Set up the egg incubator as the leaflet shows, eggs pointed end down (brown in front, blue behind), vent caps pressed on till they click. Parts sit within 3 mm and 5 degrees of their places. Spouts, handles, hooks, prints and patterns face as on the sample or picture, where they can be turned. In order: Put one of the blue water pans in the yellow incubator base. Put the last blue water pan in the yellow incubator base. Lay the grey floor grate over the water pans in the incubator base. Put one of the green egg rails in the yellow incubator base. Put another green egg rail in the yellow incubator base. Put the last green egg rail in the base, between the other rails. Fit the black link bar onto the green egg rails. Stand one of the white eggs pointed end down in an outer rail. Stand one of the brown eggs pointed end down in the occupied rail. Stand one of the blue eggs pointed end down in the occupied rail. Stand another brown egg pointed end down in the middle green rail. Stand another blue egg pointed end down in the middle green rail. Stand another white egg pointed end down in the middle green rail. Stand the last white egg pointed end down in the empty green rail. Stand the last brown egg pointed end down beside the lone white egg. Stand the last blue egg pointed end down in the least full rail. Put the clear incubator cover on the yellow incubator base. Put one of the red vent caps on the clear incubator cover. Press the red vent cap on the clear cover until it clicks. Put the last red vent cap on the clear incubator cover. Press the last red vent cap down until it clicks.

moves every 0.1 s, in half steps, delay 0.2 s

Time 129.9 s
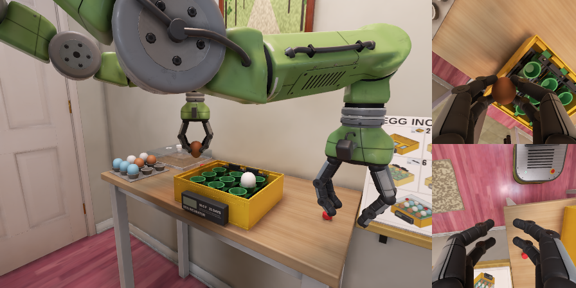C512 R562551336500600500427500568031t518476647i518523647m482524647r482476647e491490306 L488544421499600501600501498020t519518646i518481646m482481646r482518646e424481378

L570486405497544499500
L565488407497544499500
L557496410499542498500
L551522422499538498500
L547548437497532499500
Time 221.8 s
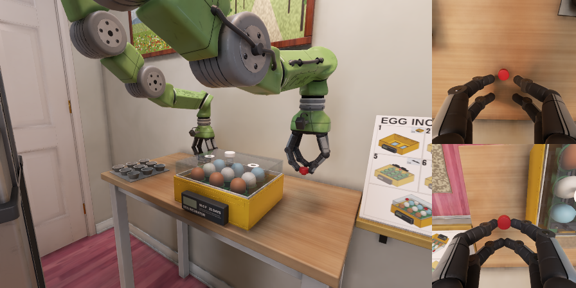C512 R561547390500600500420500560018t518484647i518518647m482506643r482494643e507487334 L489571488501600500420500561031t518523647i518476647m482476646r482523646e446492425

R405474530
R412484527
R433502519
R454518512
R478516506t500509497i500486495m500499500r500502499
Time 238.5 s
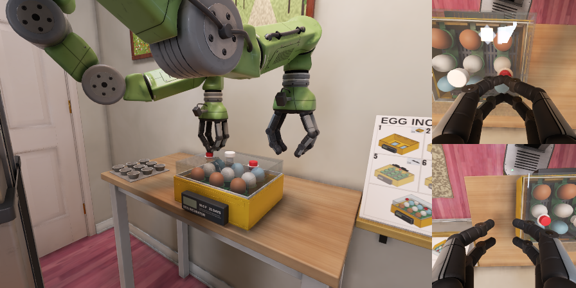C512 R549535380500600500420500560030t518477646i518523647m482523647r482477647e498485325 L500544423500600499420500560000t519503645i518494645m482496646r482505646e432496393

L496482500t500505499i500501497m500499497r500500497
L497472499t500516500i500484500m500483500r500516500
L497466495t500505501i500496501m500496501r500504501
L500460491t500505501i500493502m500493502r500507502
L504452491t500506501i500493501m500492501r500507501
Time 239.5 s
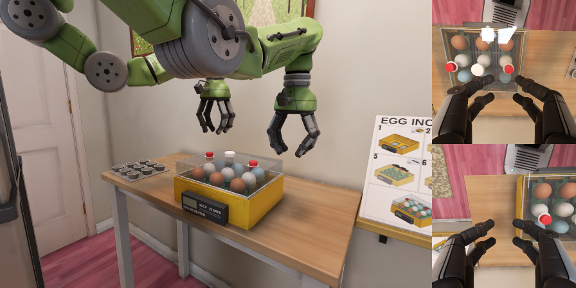C512 R550535381499600500420500560030t518477646i518523647m482523647r482477647e498484325 L502526420500600500420500560040t519529647i518472646m482472647r482527647e434488393

L506466485
L502482492r500503500
hold
hold
hold
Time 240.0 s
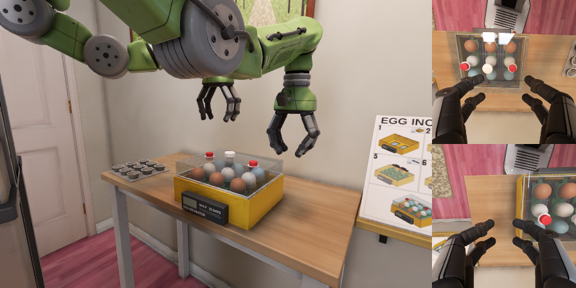C512 R550535380500600500420500560030t518477646i518523647m482523647r482477647e498484325 L504518416500600500420500560069t519543646i518458646m482458646r482542647e435479392

hold
hold
hold
hold
hold
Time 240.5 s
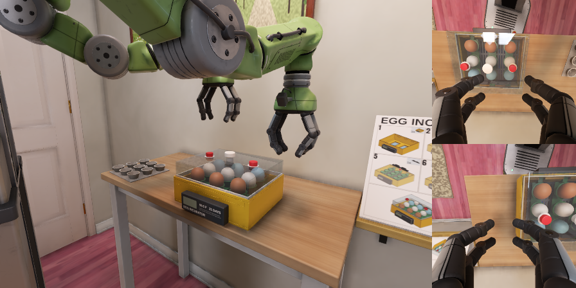C512 R550535380500600500420500560030t518477646i518523647m482523647r482477647e498484325 L504518417500600500420500560069t519543647i518458646m482457646r482542647e435479392

hold
hold
hold
hold
hold
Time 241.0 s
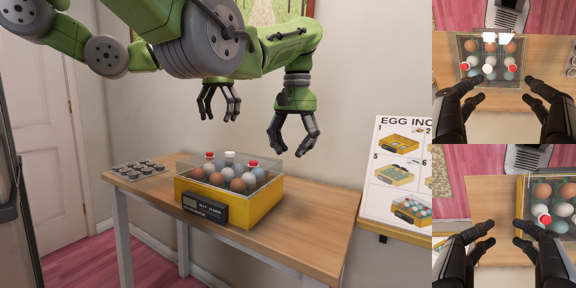C512 R550535380500600500420500560030t518477646i518523647m482523647r482477647e498484325 L504518417500600500420500560069t519543647i518458646m482457646r482542647e435479392

done
